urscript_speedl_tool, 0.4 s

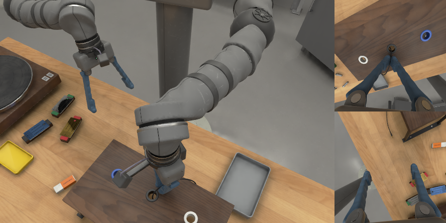R -172 617 543, 21 95 -23, -73 0 -68, 124. L -10 611 257, 0 100 0, -47 0 89, 1. Camera 758, 0 79 62, 100 0 0

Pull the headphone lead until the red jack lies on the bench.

speedl(in_tool([0.000, 0.000, 0.000, 0.00, 0.00, 0.00]), a=5) # right
rq_move(0) # right
speedl(in_tool([0.000, 0.000, 0.000, 0.00, 0.00, 0.00]), a=5) # left
rq_move(210) # left
